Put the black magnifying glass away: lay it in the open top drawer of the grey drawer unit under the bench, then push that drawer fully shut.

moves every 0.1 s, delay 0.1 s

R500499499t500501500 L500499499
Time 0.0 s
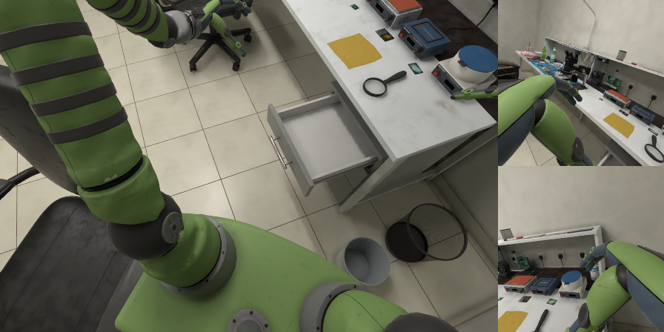C564 R631612356499566575591469529118t515472641i523610644m506610644e596522236 L496631423579560511494524403118t515527641i523390644m506390644e434535334

R500502503498498499500t500506502i500494500m500494500
R500506509496495497500t500511502i500488500m500488500
R500511517493491494500t500511504i500488500m500488500
R500515524490487492500t500512501i500488500m500488500
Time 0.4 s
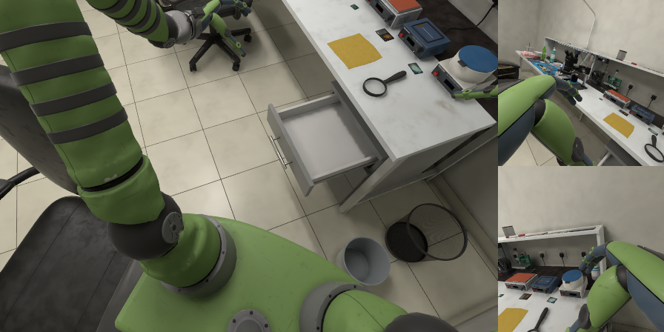C564 R630613359497569572588468534102t515482644i523599644m506600644e596522240 L496631424579560510494524403118t515527641i523390644m506390644e434535334

R499519529488484491500t500510500i500488500m500488500
R499520531487483490500t500505498i500488500m500488500
R500521532487482490500t500504499i500488500m500488500
R499521532487482490500t500505501i500488500m500488500
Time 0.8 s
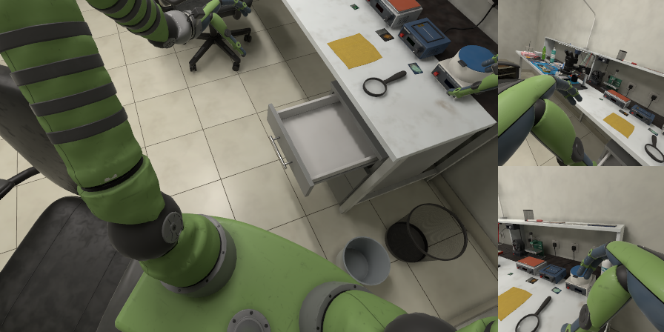C564 R630621369493580560576465555080t515490646i523584644m506585644e596524252 L496631423579560511494524403118t515527641i523390644m506390644e434535334

R499522533488482491500t500508499i500488500m500488500
R499523534488482490500t500508499i500488500m500488500
R499525536488481490500t500506500i500489500m500488500
R499525537489481490500t500509501i500495500m500495500
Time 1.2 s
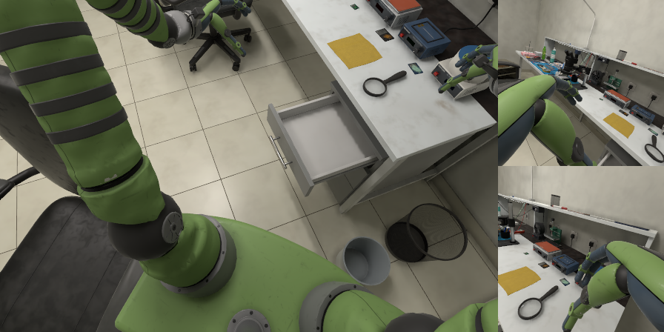C564 R629629380491589545558468575056t515498645i523569644m506569644e599529264 L496631423579560511494524403118t515527641i523390644m506390644e434535334

R499526539490481490500t500512502i500496500m500496500
R498527539491481490500t500512501
R497528540491480490500i500499500m500499500
R497528539492480489500t500506501i499495499m500497499
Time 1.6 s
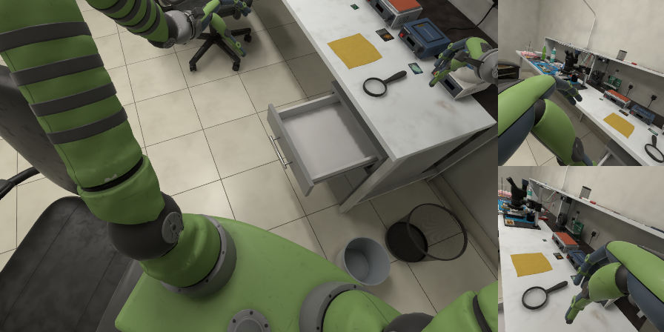C564 R629639393493594532535472589038t515512646i523565644m506565644e608539276 L496631423579560511494524403118t515527641i523390644m506390644e434535334

R498527539493480489500t499502500i500500499m500499500
R498526537493480489500t500503501i500499500m500499500
R498525536494480489500t500510501i500496499m500498499
R498524534494480489500t500502500i500501501m500501500
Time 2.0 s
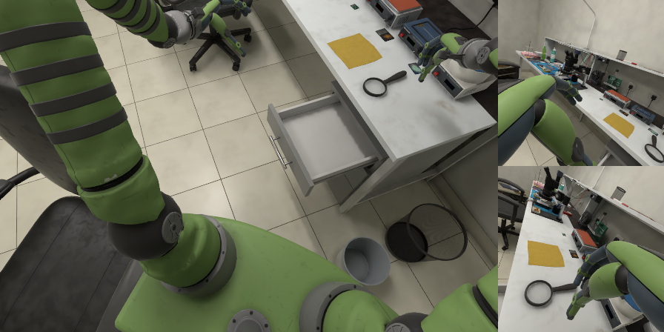C564 R628649405499598522510478597030t515518647i523562643m506564643e619554285 L496631423579560511494524403118t515527641i523390644m506390644e434535333

R498523533494480489500t500501500i500499500m500500499
R498522531494480489500t500496499i500504501m500502501
R497521530494480489500
R497521529493480489500
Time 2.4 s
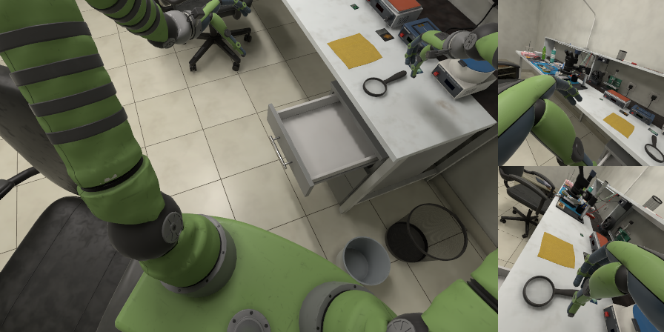C564 R628657416508599515484486598033t515517647i523564644m506565644e626572294 L496631423579560511494524403118t515527641i523390644m506390644e434535333

R497521529493480489500
R497522529493480488500
R496520527494482489500
R496518523495484490500
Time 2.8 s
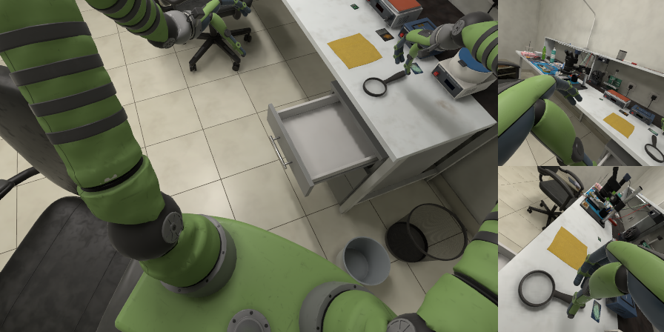C564 R627664426518598510461498592034t515516647i523565644m506565644e623589305 L496631423579560511494524403118t515527641i523390644m506390644e434534333

R498512515496489493500
R499507508
hold
hold
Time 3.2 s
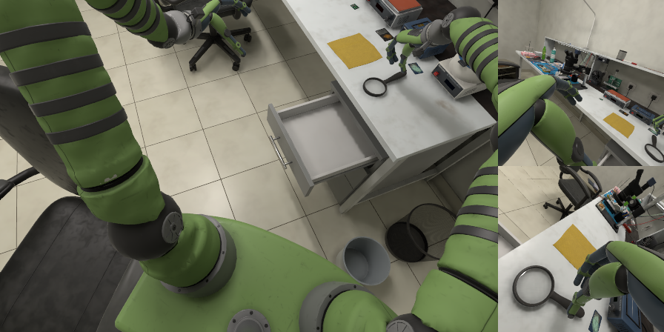C564 R627668430523597508452504588034t515516647i523565644m506565644e618597311 L496631423579560511494524403118t515527641i523390644m506390644e434534333

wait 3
R500498498
R500497498
hold
R500498498
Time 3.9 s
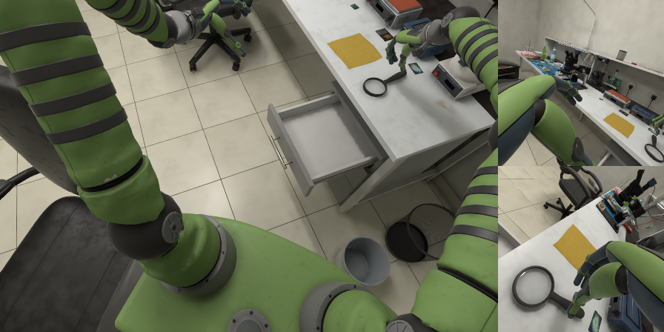C564 R627667430523597508453504588034t515516647i523565644m506565644e618596311 L496631423579560510494524403118t515527641i523390644m506390644e434534333

hold
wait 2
R500511499
R500523500
R500536501
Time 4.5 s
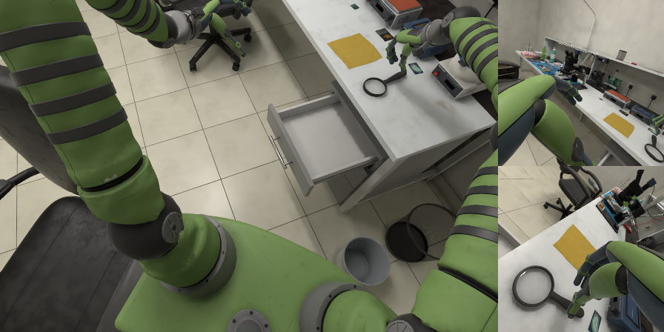C564 R627669430523597508453504588034t515516647i523565644m506565644e618598312 L496631423579560510494524403118t515527641i523390644m506390644e434534333

R500540501
R500537501
R500530500
R500522499
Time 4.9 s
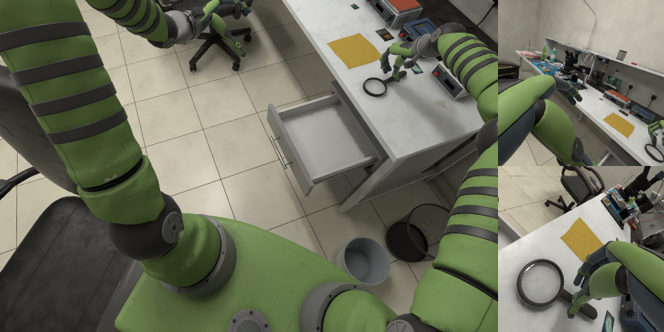C564 R627682431523597508453504588034t515516647i523565644m506565644e617605313 L496631423579560510494524403118t515527641i523390644m506390644e434534333

R500517499
R500510498
hold
hold
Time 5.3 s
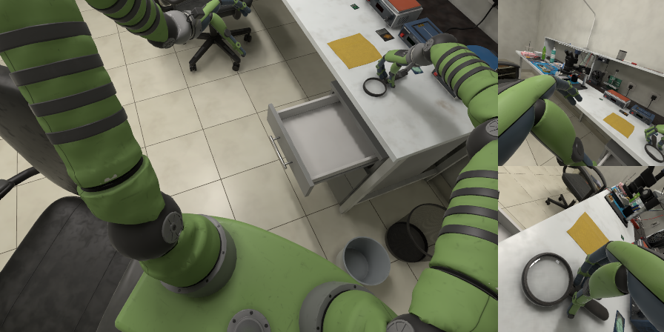C564 R627687431523597508453504588033t515516647i523564644m506565644e617608314 L496631423579560511494524403118t515527641i523390644m506390644e434534333

Rt500503500i501498500m500497500
Rt500505500i501496500m500495500
R500502498t500505500m500495500
Rt500505500i500496501m500495500
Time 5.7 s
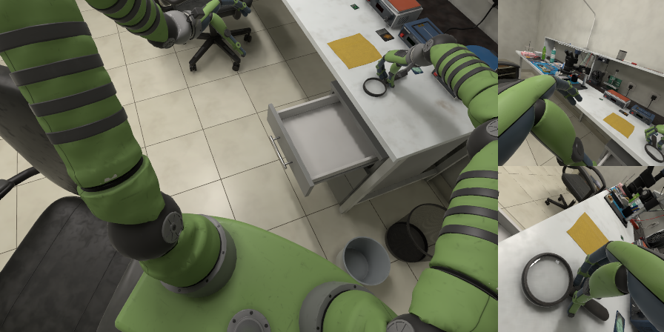C564 R627687431523597509453503588027t515520647i523562643m506561644e617608314 L496631423579560510494524403118t515527641i523390644m506390644e434535333

R500502498t500505500i500496501m500495500
Rt500505500i500495500m500495500
Rt500505500i500494500m500495500
Rt500499500i500494500m500499500
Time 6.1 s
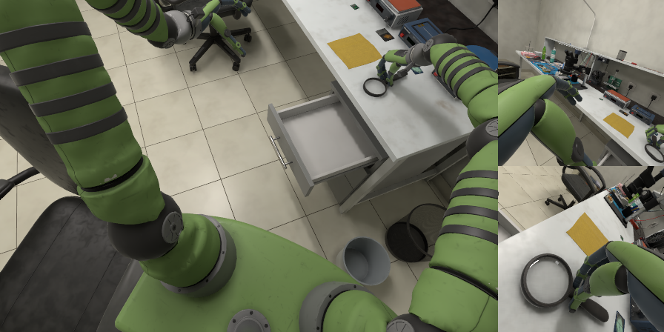C564 R627687431523597509453503588017t515525647i523557644m506556644e617608314 L496631423579560510494524403118t515527641i523390644m506390644e434535333

Rt500501500i500499500m500499499
Rt500510500i499496498m500497498
Rt501520499i498492496m500494497
Rt502526498i498488494m500492496
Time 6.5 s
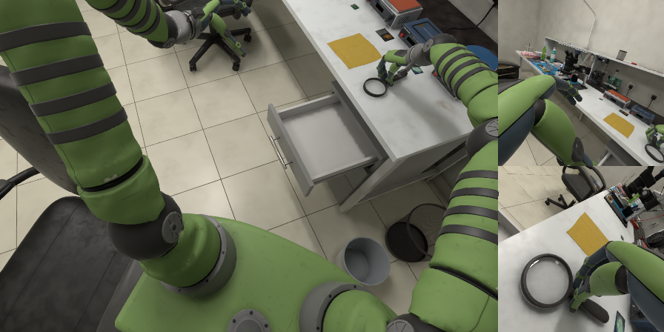C564 R627687431523597508453503588013t515527646i523555643m506554643e617608314 L496631423579560510494524403118t515527641i523390644m506390644e434535333

R500501498i498488495m500492497
R500497498t502524498i498487495m499491497
R500491498
R500483498
R500475499
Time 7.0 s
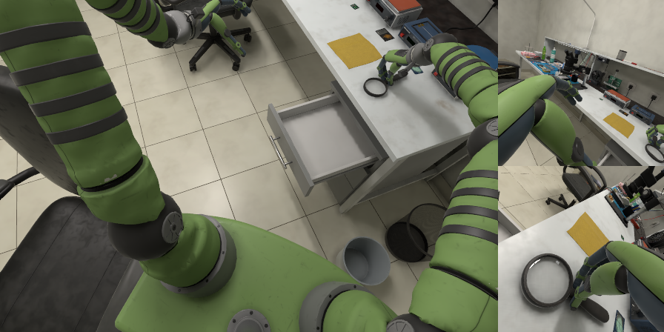C564 R627685431523597508453504588012t514528646i523555643m506554644e617607314 L496631423579560510494524403118t515527641i523390644m506390644e434534333

R500472499
R499474499
R499482499
R500489499
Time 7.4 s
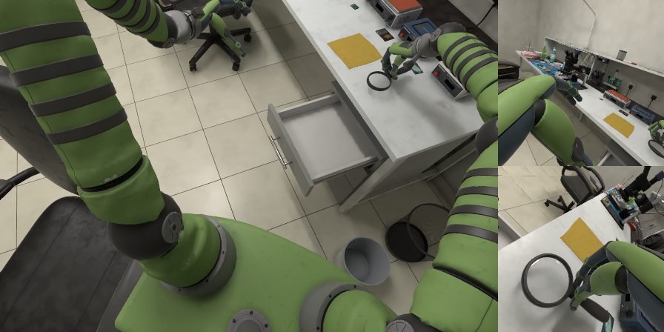C564 R627677431523597508453504588012t514528646i523555643m505554644e617602313 L496631423579560510494524403118t515527641i523390644m506390644e434534333

hold
hold
hold
R489498494500499500500
R477498489500498500500e508486491
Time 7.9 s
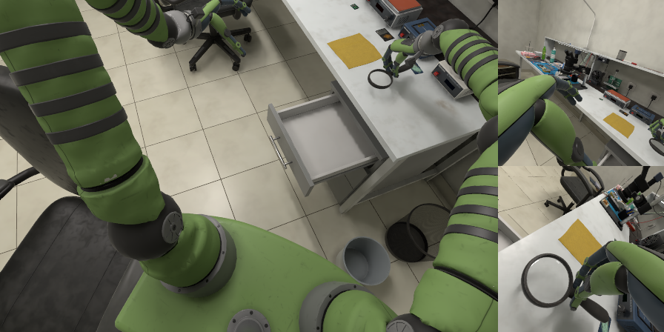C564 R627676431523597508453504588012t514528646i523555643m505554644e617601313 L496631423579560510494524403118t515527641i523390644m506390644e434534333

R463498482500497500500e509474487
R453497477501497500500
R445497474500497501500
R440497472500496501500
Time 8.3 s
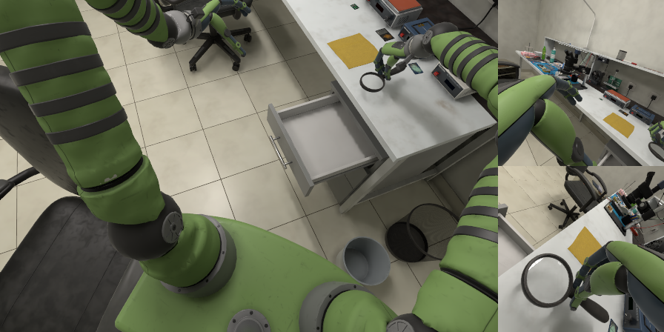C564 R615676425523597509450504586012t514528646i523555643m505554644e619590308 L496631423579560510494524403118t515527641i523390644m506390644e434535333

R439498471500496501500
R439498471500496500500
R438498471500496500500
R438500471499496500500
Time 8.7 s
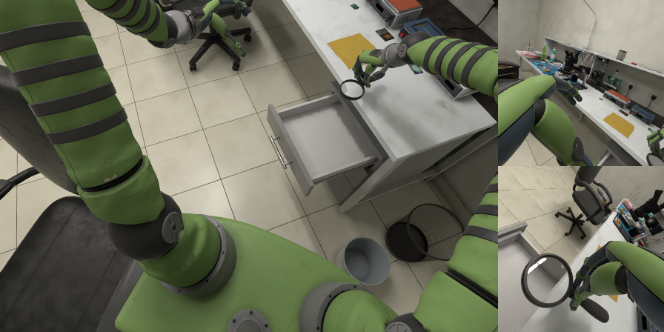C564 R595676416523597511446503584012t514528646i523555643m505554644e613576307 L496631423579560510494524403118t515527641i523390644m506390644e434534333

R440507471499496501500
R443516472499496501500
R452530476500496501500
R462544481500496500500
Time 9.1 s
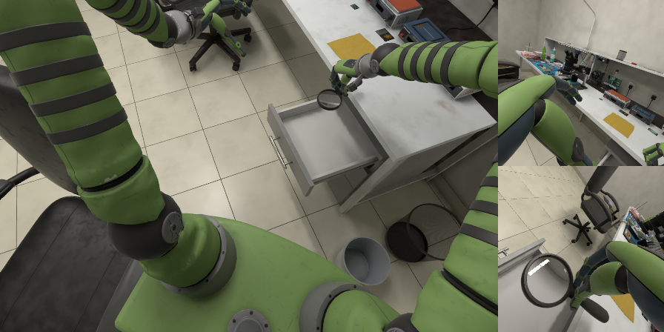C564 R575679407521597511442503581012t514528646i523555643m505554644e600567309 L496631423579560510494524403118t515527641i523390644m506390644e434535333

R477556488
R489562493500498500500
R499564498
R504565499500499500500
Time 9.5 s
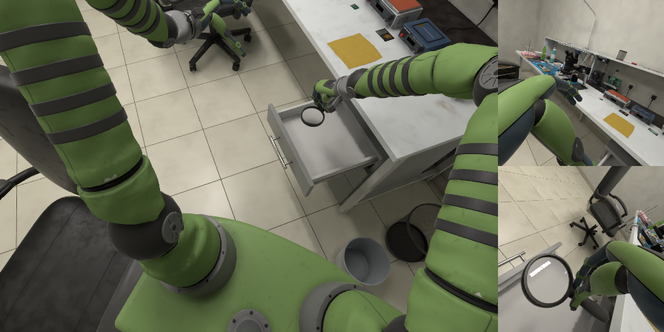C564 R567698404521597512440503580012t514528646i523555643m505554644e589574317 L496631423579560510494524403118t515527641i523390644m506390644e434535333

R505566500500498500500
R506566501e489552521
R509566502e494556518
R510564503e499558514
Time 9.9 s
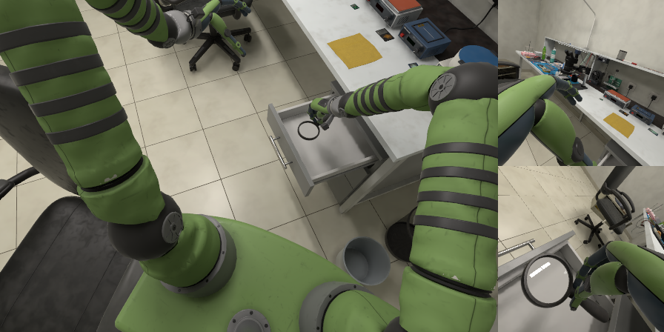C564 R569720404521597512438504579012t514528646i523555643m505554644e585591324 L496631423579560511494524403118t515527641i523390644m506390644e434534333

R514560504e510559508
R516554504
R514543504
R512533503
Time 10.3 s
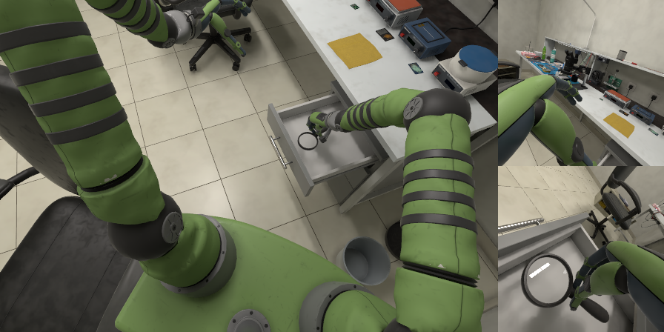C564 R573740406521597512438504578012t514528646i523555643m505554644e589609326 L496631423579560511494524403118t515527641i523390644m506390644e434534333

R507523502
R504517501
R501513499
R500511499t502518499i498490496m500494497
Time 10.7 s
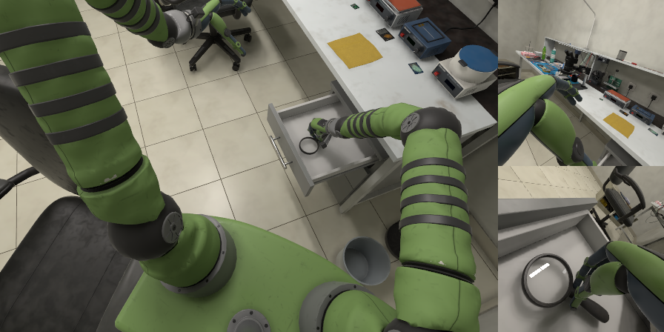C564 R575749407521597512438504578012t514528646i523555643m505554644e592618326 L496631423579560511494524403118t515527641i523390644m506390644e434534333

R500507499t501506500i499497499m500498499
Rt500499500i500501500m500501500
Rt500499500m500501500
R500500498t500498500i500501500m500502500
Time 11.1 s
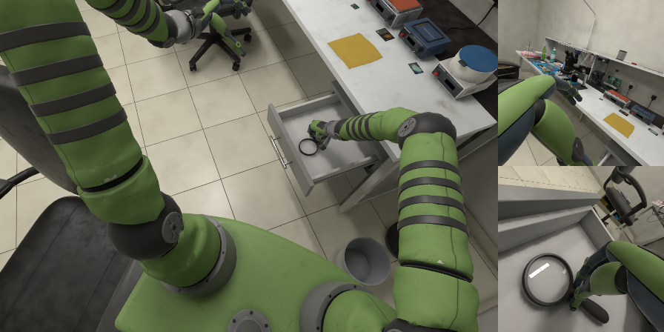C564 R575751407521597512438504578016t515526646i523557644m506556644e592620326 L496631423579560510494524403118t515527641i523390644m506390644e434534333

Rt500498500i500502500m500502500
Rt500494500i500506500m500507500
Rt500490500i500510500m500509500
Rt500493500i501511500m500507500
Ri501509500
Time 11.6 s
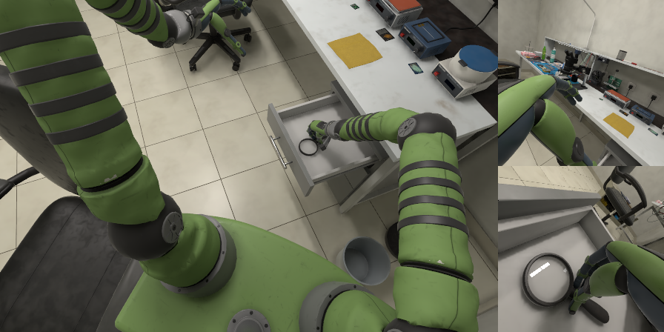C564 R575751407521597512438504578030t514518647i522563643m506564644e592620326 L496631423579560510494524403118t515527641i523390644m506390644e434534333

Ri501506500
hold
hold
R499484499500502503500t500496500i500506501m500504500 L504510494t500498501i500503500m500503500
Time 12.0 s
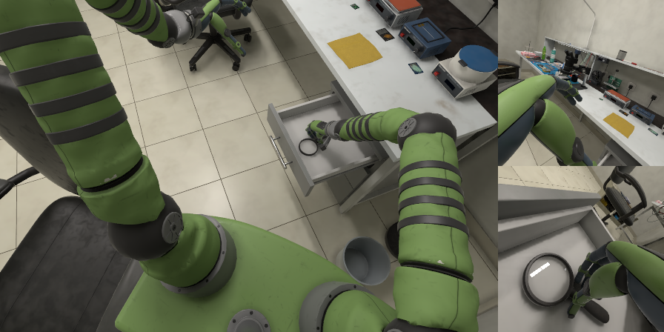C564 R575751407521597512438504578036t514517646i523569643m506565644e592620326 L496631423579560510494524403118t515527641i523390644m506390644e434534333

R499467498500506507500 L508522490499499500500t500496502i500505500m500505500
R499448499500509511500i500501501 L512535484498498499500i500505500m500505500
R499438497499511514500t501498500i500496500 L514543481497498499500t500495501i500505500m500505500
R501434495499513516500 L515548479496498499500t500495501i500505500m500505500
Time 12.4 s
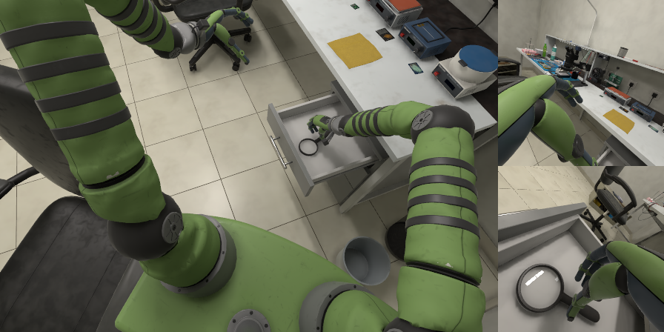C564 R575738407512599510445498583043t515513646i523572644m506569644e598609323 L499641419580560511496523403113t515523642i523396644m506395644e437538338

R503433493499514517500 L516551478496498499500t500494500i500505500m500505500
R506436490499515518500i500499500 L516551478496498499500t500493503i500505500m500505500
R509440487499515518500t500497500i500502500m500503500 L516552478497498500500t500490502i500505500m500505500
R511445485499515519500t500491499i500508500m500509500 L517552478497498500500t500491500i500505500m500505500e522531535
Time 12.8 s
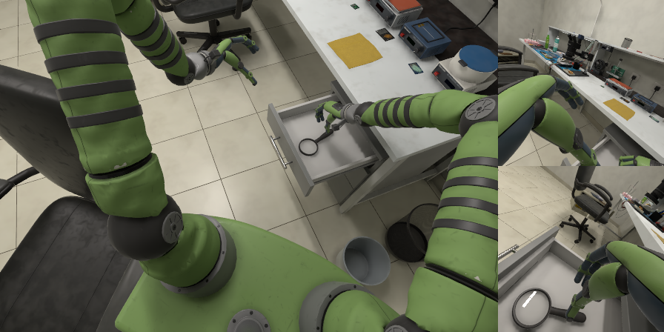C564 R575717404494599509461489592044t515511646i523570644m506570644e610594315 L504658412580559509498518402096t515513646i523402644m506402644e441546349

R512449484499514519500t500486498i500513500m500514500 L517551478497498499500i500505500m500505500e524534535
R515454482499514519500t500484497i500516500m500516500 L517551478497498499500t499504500i500505500m500505500
R516457481499514518500t500483498i500517500m500517500 L516551478496497499500t499504500i500505500m500505500
R517459480499515518500t500485500i500517500m500517500 L516551478t500499499i500505500m500505500
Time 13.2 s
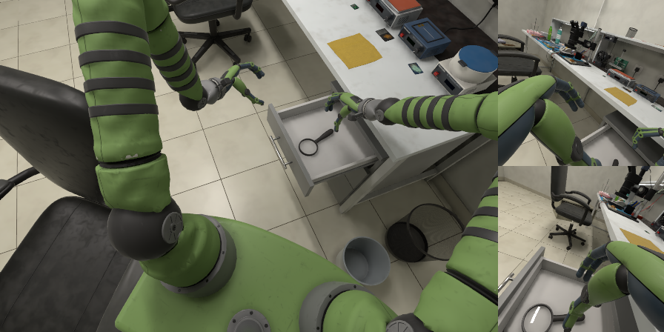C564 R579701399474596511480484597081t515493644i523589644m506589644e624587303 L510676405580559509501514401090t515514645i523409644m506408644e449558360

R517462479499515518500t500486500i500517500m500517500 L516552478496498499500i500505500m500505500
R518464479498515519500t500484497i500516500m500516500 L516552478497498499500t500494499i500505500m500505500
R519466478499514519500t500487496 L516552479496498499500i500505500m500505500e522551525
R519466478499514519500m500505499 L516552479497497499500t500497500i500505500m500505500e524552522
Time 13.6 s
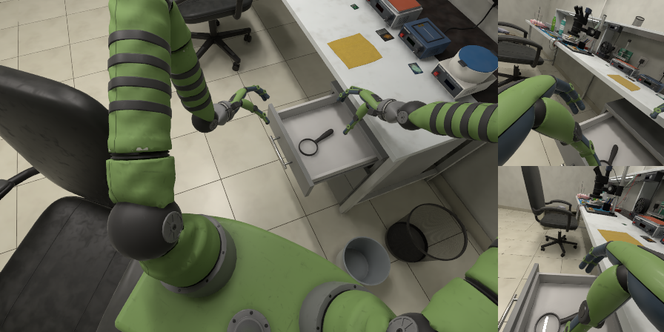C564 R584688392457589516501483599118t515475642i523609644m506609644e635583290 L515694398581558509503510401078t515508643i523415644m506415644e455574370

R519466478499514518500 L516552480497498500500t500497500i500505500m500505500
R518466479499515518500 L515553481497498500500t500496501i500505500m500505500
R518466478499515518500 L515553483496498499500t500495501i500505500m500505500
R518466477499515519500 L515554486496497499500t500495501i500505500m500505500
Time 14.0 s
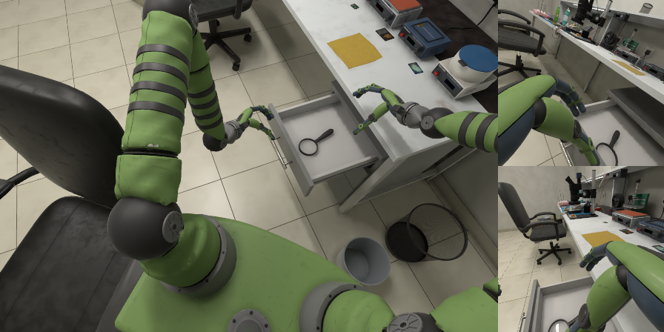C564 R589676386443579524521486597118t515472641i523610644m506611643e643579276 L521712392581558508506506400068t515504644i523421644m506421644e462592376

R518466477499514519500e518494459 L515554488496498499500t500495501i500505500m500505500
R518466477499514518500e515493459 L514554492497498499500t500495501i500505500m500505500
R517466478499514517500 L514552494497498499500t500495501i500505500m500505500
R515470480499513516500 L511546497t500495501i500505500m500505500e513546500
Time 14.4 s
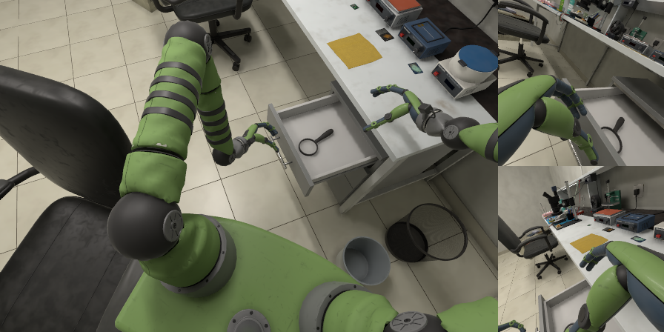C564 R595664379433566534540494592118t515472641i523610644m506611643e648576263 L526730389582557508508502400055t515498645i523428644m506427644e466611378

R512475483499510513500 L508537500498498500500t500496500i500505500m500505500e510535499
R507483489500506509500 L505524501t500496500i500505500m500505500e509524498
R503492494 Lt500496500i500505500m500505500e504512499
Lt500495500i500505500m500505500
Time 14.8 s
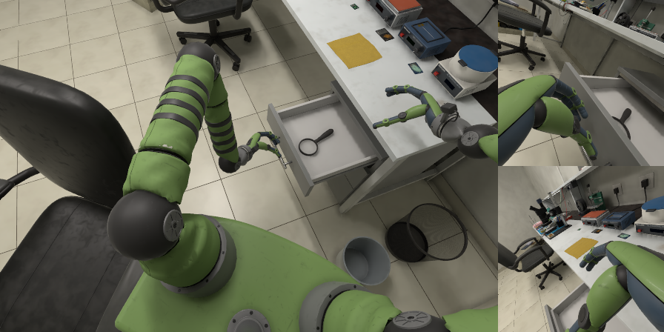C564 R598657375429558540549500587118t515472641i523610644m506611643e650575254 L528740390582557508510500400043t515492646i523434644m506434644e469621378

Lt500495500i500505500m500505500
Lt500495500i500505500m500505500
R499499499 Lt499495500i500505500m500505500
Lt499495500i500505500m500505500
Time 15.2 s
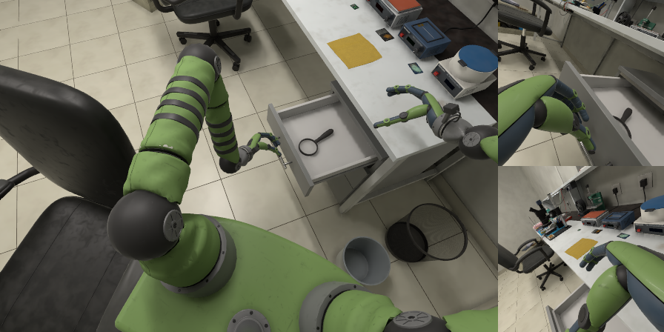C564 R598657375428557540549500587118t515472641i523610644m506611643e651575254 L528740390581557508510500400029t515484646i523441644m506440644e469621378

Lt500495500i500505500m500505500
L499498499t500495500i500505500m500505500
Lt500495500i500505500m500505500
Lt500495500i500505500m500505500
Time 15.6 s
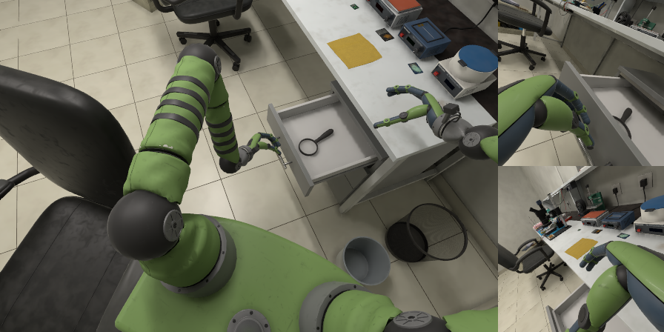C564 R598657375428557540548500587118t515472641i523610644m506611643e651575254 L528740389581557508510500401016t515478647i523447644m506447644e469621378

L499499500t500495500i500505500m500505500
Lt500495500i500505500m500505500
Lt500495500i500505500m500505500
Lt500495500i500504500m500504500
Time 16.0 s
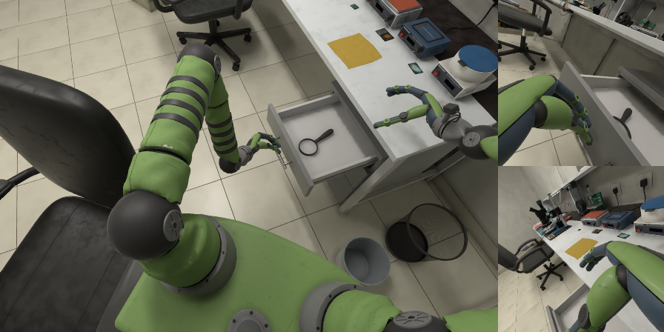C564 R598657375428557540548500587118t515472641i523610644m506611643e651575254 L528740390581557508510500401004t515472647i523453644m506453644e468621378

hold
Lt500496500
Lt500497499
Lt500497499
Lt500496499
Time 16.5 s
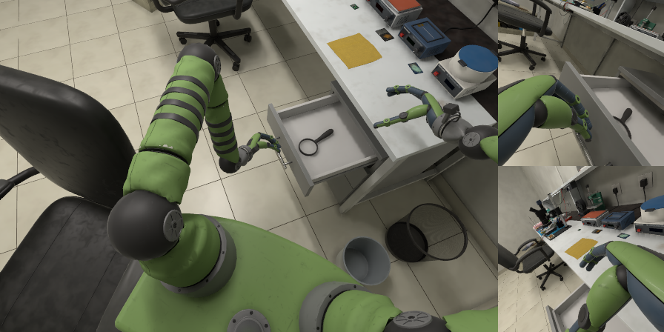C564 R598657375428557540548500587118t515472641i523610644m506611643e651575254 L528740390581557508510500401000t515468646i523455644m506455644e469621378

Lt500495500
Lt500497500i499503499m500501499
Lt500497500i499503498
Lt500497500
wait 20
L510499503
L520499506
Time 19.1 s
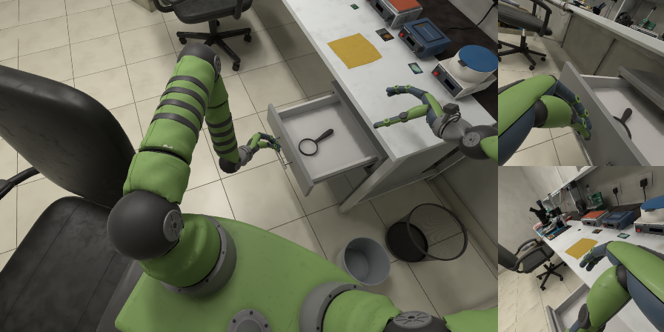C564 R598657375428557540548500587118t515472641i523610644m506611643e651575254 L529740390581557508510500401000t515466646i523455644m506455643e469621378

L528500509
L531500510
L536500512
L543499515
